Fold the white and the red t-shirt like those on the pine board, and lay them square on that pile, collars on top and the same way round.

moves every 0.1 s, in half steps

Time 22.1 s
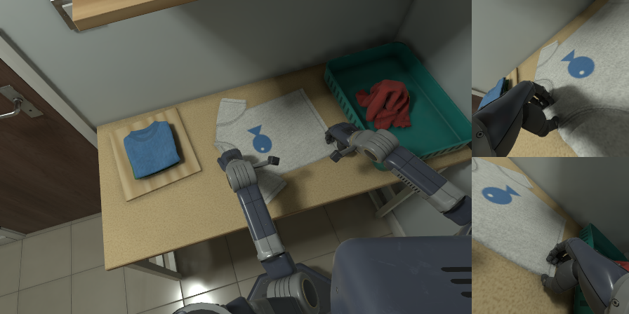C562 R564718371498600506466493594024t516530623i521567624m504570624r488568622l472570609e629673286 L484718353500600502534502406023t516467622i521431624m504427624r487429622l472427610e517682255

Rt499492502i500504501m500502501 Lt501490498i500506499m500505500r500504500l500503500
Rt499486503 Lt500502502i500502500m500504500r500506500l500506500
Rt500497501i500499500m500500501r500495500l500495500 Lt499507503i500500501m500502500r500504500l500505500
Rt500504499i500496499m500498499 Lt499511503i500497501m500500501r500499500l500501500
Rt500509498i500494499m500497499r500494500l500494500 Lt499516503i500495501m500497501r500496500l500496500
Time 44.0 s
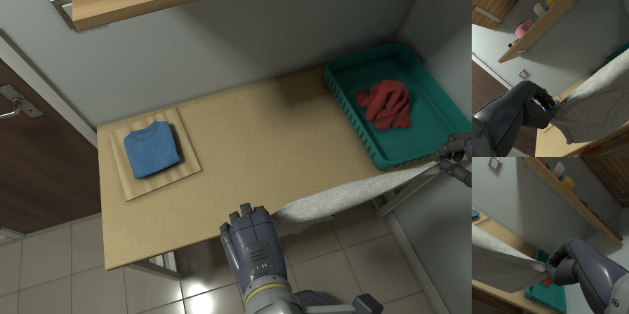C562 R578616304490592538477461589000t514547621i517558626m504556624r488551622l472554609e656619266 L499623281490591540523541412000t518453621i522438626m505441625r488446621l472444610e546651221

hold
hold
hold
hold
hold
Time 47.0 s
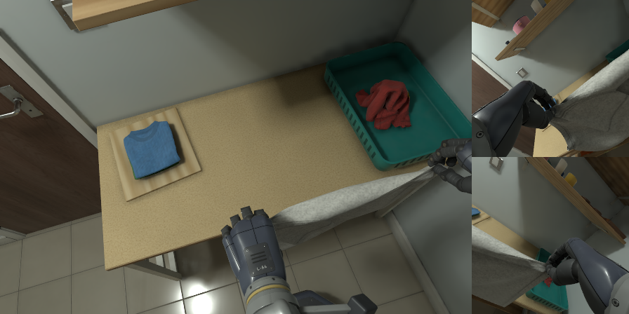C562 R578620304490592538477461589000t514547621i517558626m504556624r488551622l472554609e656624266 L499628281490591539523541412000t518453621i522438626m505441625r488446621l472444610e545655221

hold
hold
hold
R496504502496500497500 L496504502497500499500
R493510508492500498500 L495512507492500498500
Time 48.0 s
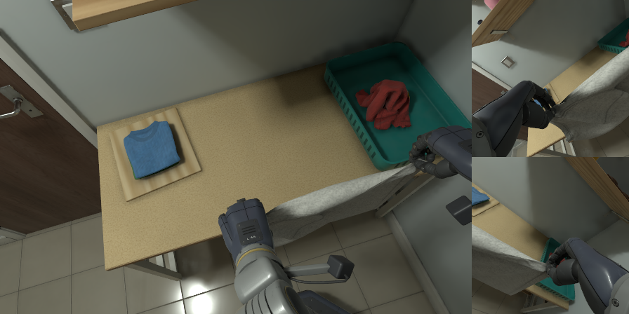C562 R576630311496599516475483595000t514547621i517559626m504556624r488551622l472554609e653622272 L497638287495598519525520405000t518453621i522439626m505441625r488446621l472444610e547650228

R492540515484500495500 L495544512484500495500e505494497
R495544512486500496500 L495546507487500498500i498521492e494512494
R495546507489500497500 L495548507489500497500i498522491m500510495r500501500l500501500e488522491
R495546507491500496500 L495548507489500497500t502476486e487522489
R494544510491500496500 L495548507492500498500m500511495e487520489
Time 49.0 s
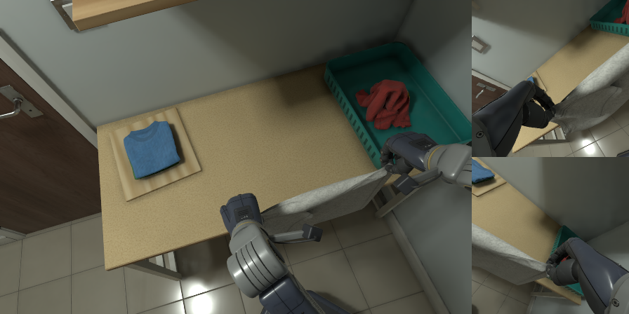C562 R573653320501600500475500597000t514548621i517559626m504556624r488551622l472554609e649632274 L495662295499600503525503403000t516453621i518438626m504442625r488447621l472445610e542657225

R488528536 L487530534e478518510
R488524536 L488524536e478516514
R490520533 L490520533e488508516
R492514523 L492514523
R494508515 L494506515
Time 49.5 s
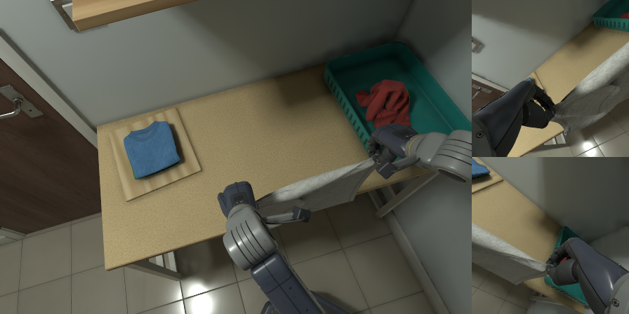C562 R571660330501600500475500597000t514548621i517559626m504556624r488551622l472554609e646635276 L492669305499600503525503403000t516453621i518438626m504442625r488447621l472445610e538660228

R497502506 L497502506
hold
hold
hold
hold
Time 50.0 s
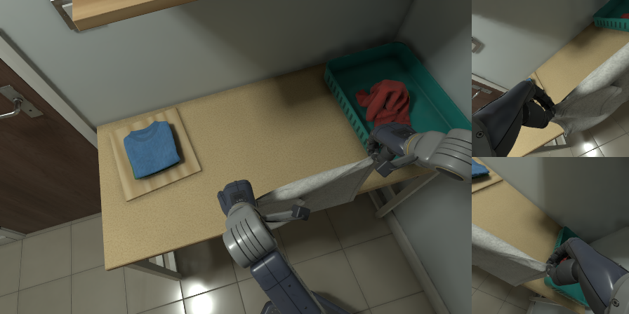C562 R571660331501600500475500597000t514548621i517559626m504556624r488551622l472554609e645636277 L492669305499600503525504403000t516453621i518438626m504442625r488447621l472445610e538660229

hold
hold
hold
hold
B501500500
B507500500
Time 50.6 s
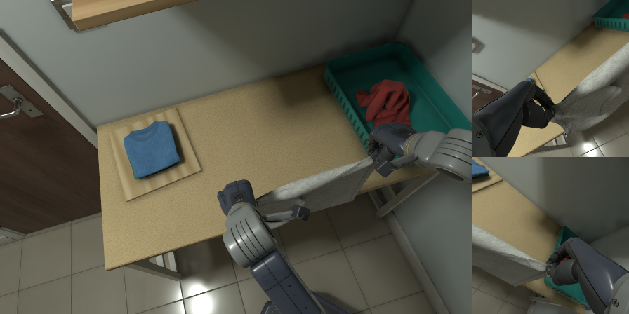C562 R570660331501600500475500597000t514548621i517559626m504556624r488551622l472554609e645636277 L492669306499600503525504403000t516453621i518438626m504442625r488447621l472445610e538660229

B519500500
R496500502498500501500 B532500501
B541500501
B545500501
R497502504 B545500501
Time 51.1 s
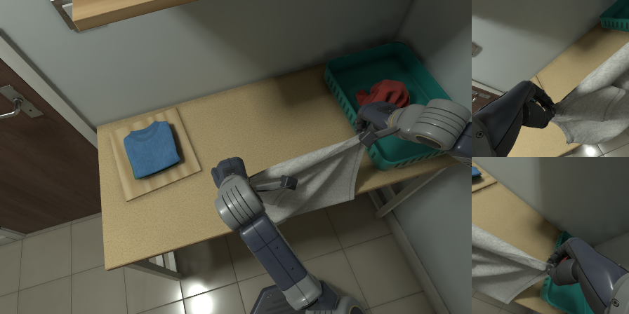C562 R566660346500600500475500597000t514548621i517559626m504556624r488551622l472554609e641636294 L488669320499600504525504403000t516453621i518438626m504442625r488447621l472445610e534660246

B540500501
B531500500
B518500500
B506500500
L500496491
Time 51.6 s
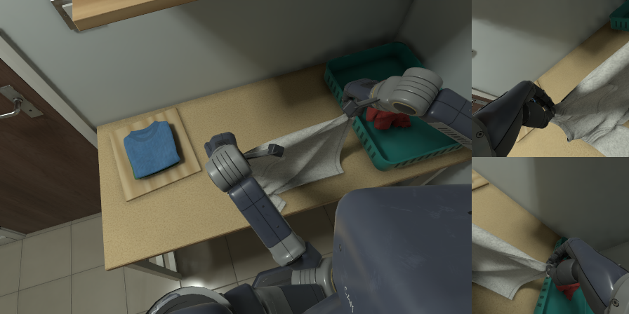C562 R561661363500600499474501597000t514548621i517559626m504556624r488551622l472554609e637636308 L483669337499600503525503403000t516453621i518438626m504442625r488447621l472445610e530660260

hold
hold
hold
hold
hold
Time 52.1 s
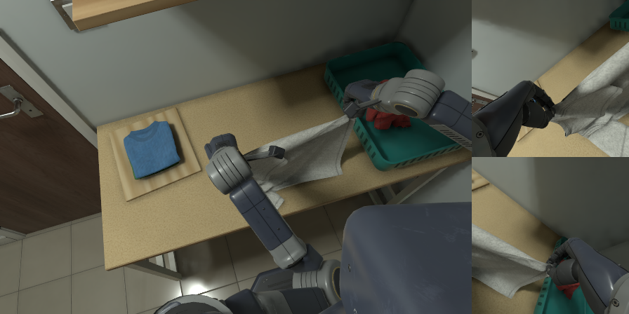C562 R562660362500600500474500597000t514548621i517559626m504556624r488551622l472554609e637636308 L483669337499600503525503403000t516453621i518438626m504442625r488447621l472445610e530660260

hold
hold
hold
hold
hold
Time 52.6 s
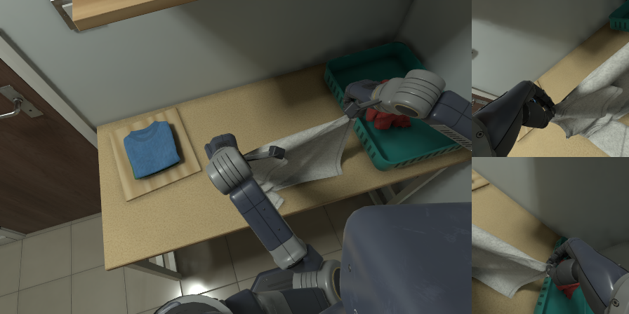C562 R562660362500600500474500597000t514548621i517559626m504556624r488551622l472554609e637636308 L484669336499600503525504403000t516453621i518438626m504442625r488447621l472445610e530660260

R497504504 L496502502
R495508507 L497506506
R494514515 L495512512
R494520522 L493518517
R493528524 L494522522499500498500
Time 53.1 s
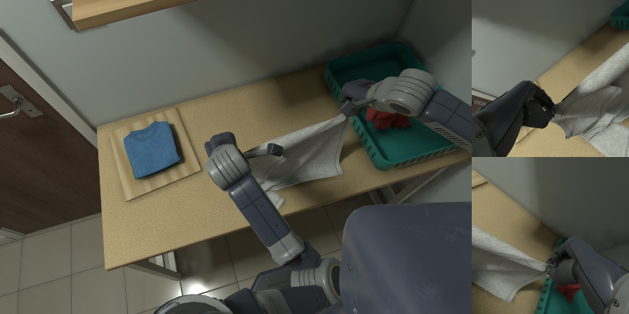C562 R561664366500600500474500597000t514548621i517559626m504556624r488551622l472554609e636637309 L483672339499600503525503403000t516453621i518438626m504442625r488447621l472445610e529661261

R492530527 L492524523
R491530530 L491524525500500500500
R491530530 L493526524498500501500
R490530528e487506509 L493526524
R491530530e488504511 L493526524
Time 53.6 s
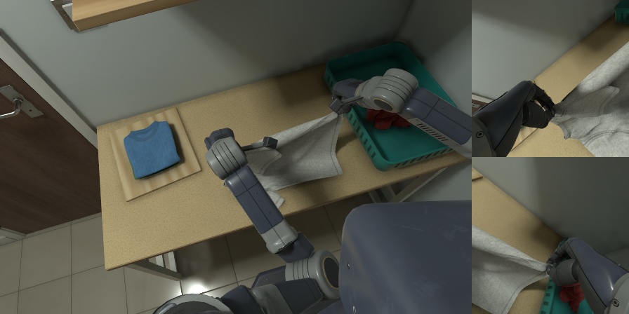C562 R559673375500600499474501597000t514548621i517559626m504556624r488551622l472554609e632640311 L481679347499600501525501403000t516453621i518438626m504442625r488447621l472445610e526661264

R491532530 L491528525500500500500
R490532528 L491528525499500498500
R490530528 L491528525
R491530530 L493528524500500500500
R491532530 L493528524e494496515
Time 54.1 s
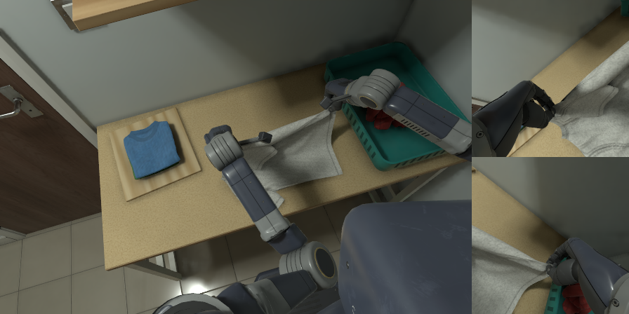C562 R557681383500600499474501597000t514548621i517559626m504556624r488551622l472554609e627643314 L479687354500600500525500403000t516453621i518438626m504442625r488447621l472445610e524662268

R490532528 L491530525
R491534525 L490532524
R491534525 L490534524
R492534527e482504512 L493536524
R491536525e480502513 L493536524
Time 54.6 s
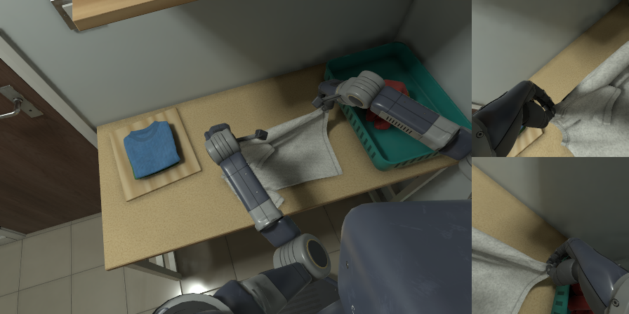C562 R554692392500600499474501597000t514548621i517559626m504556624r488551622l472554609e622645317 L477697363500600500525500403000t516453621i518438626m504442625r488447621l472445610e521662272

R491536525e477506512 L493536524
R492534527e475506513 L491534525
R490530528 L489532526
R490528528 L490528528
R491526530 L490524528
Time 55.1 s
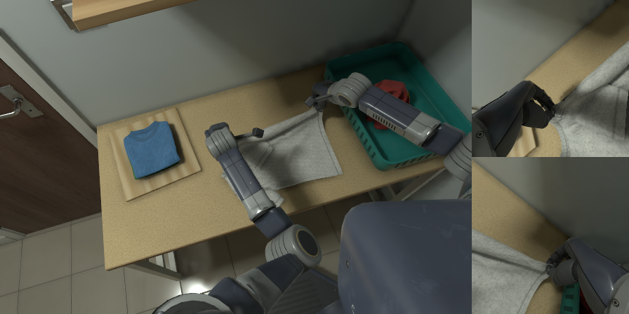C562 R552702401500600499474501597000t514548621i517559626m504556624r488551622l472554609e616647320 L475707371500600500525500403000t516453621i518438626m504442625r488447621l472445610e517662277

R490522533 L491522530
R490518535 L490520533
R489516538 L489516534
R490514535 L489512531
R489510531 L490508528
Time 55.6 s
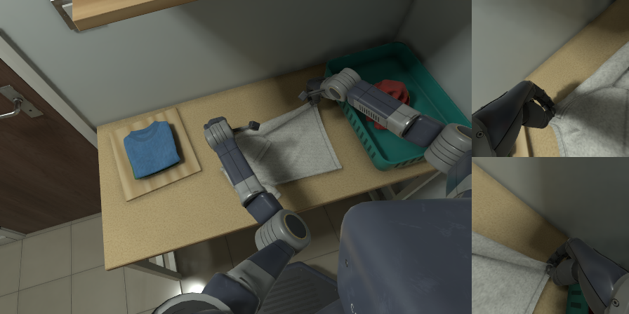C562 R549708411500600499474501597000t514548621i517559626m504556624r488551622l472554609e606646326 L473712380500600500525500403000t516453621i518438626m504442625r488447621l472445610e511659285

R492506523 L493504520
R493502513 L494502515
R497498504
hold
hold
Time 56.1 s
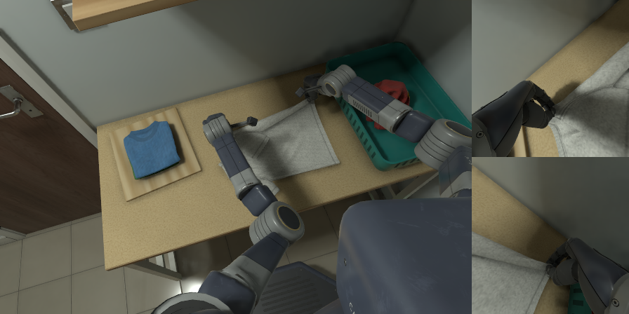C562 R548709415500600500474500597000t514548621i517559626m504556624r488551622l472554609e602645327 L471713384500600500525500403000t516453621i518438626m504442625r488447621l472445610e509657288

R499498498
hold
hold
R501498493 L499500498
R502496487e509496500
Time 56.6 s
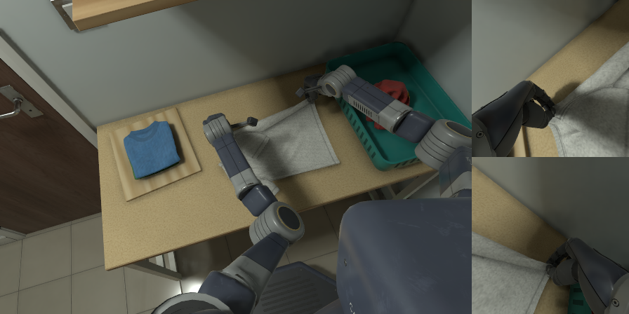C562 R548709415500600500474500597000t514548621i517559626m504556624r488551622l472554609e603645327 L471714384500600500525500403000t516453621i518438626m504442625r488447621l472445610e509657288

R504496482 L497500499e499490510
R504494477 L498500501e499490510
R502496474
R504498473500502500500 L497500499
R504502473 L497500499
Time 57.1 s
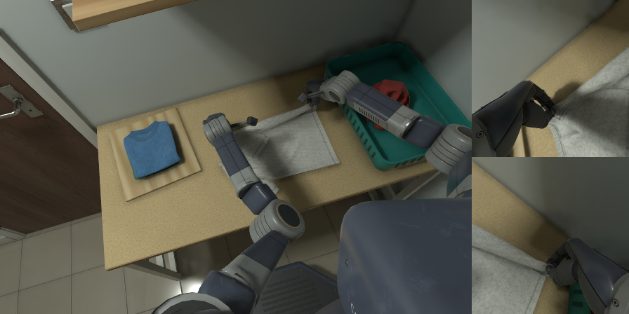C562 R550709409500600500475500597000t514548621i517559626m504556624r488551622l472554609e608646325 L471714385500600500525500403000t516453621i518438626m504442625r488447621l472445610e509656289

R504506475500500500500
R505510477 L499502498
R503516476
R502516478
R502514483 L498500496
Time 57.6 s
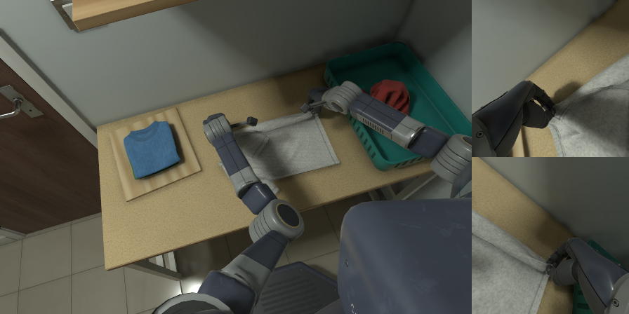C562 R551712404500600500475500597000t514548621i517559626m504556624r488551622l472554609e611650321 L471715385500600500525500403000t516453621i518438626m504442625r488447621l472445610e509656289

R502514487 L498502496
R501510490
hold
L499498498
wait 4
Rt505524487
Rt504516492i503482493m500494497r500502500l500501500 Lt502484492i502518494m500508497r500499500l500499500
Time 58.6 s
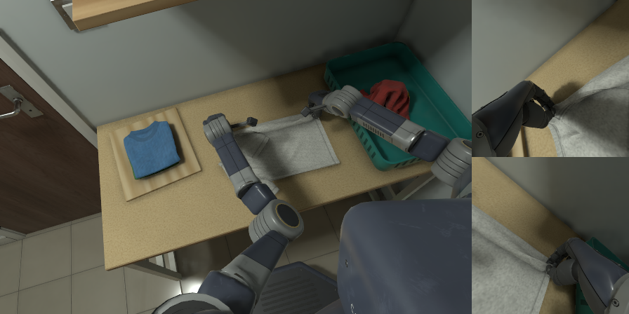C562 R551715402500600500475500597000t514548621i517559626m504556625r488551622l472554609e612651319 L471715385500600500525500403000t516453621i518438626m504442625r488447621l472445610e509656289

Rt502499500i503493497m500500499r500507500l500506500 Lt500501500i502509498m500502499r500495500l500495500
Rt500487503i502500499m500504500r500507499l499508500 Lt499512503i502502499m500499500r500493500l501494500
Rt499485504i500502500m500505501r500508500l500506500 Lt498514503i501501499m500498499r500493500l500494500
Rt499485504i500502500l500504500 Lt498514503i501499500m500497500l500496500
Rt500490502i500505501m500504501r500505500l501505500 Lt499509501i501496500m500496500r500496500l500495500
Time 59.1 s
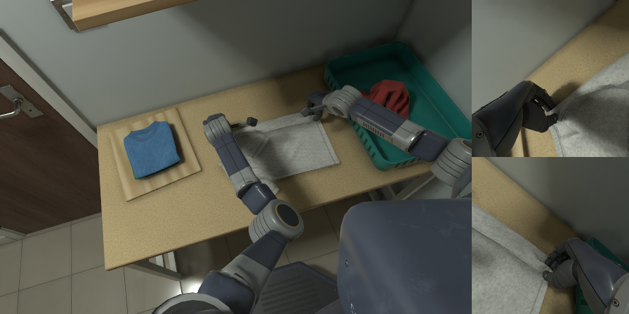C562 R551715402500600500475500597013t515532625i521560625m504560625r488561622l472562609e612651319 L471715385500600500525500403013t515467624i521440625m504440625r488439621l472438610e509656289

Rt500496500i500503500 Lt500504500i500497500
Lt500501500
Rt500501500
Rt500498500i500503500m500503500r500503500l500503500 Lt500502500i500497500m500497500r500497500l500497500
hold
Lt500502500
